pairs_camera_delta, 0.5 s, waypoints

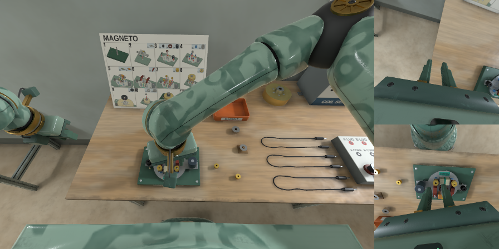R -36 114 446, 0 57 82, -96 22 -15, 24. L -381 38 482, -1 33 94, 100 0 1, 24. Base. Head 0 55. Camera 538, 0 -57 -82

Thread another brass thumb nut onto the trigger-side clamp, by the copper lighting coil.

R: position x=+0 y=+0 z=+0 rotation rx=-0.1 ry=+0.0 rz=+0.0 | L: position x=+0 y=+0 z=-1 rotation rx=+0.2 ry=-0.2 rz=+0.2 | base forward=+14 left=-35 turn_left=+0.0 | head pan=+0.6 tilt=-0.6
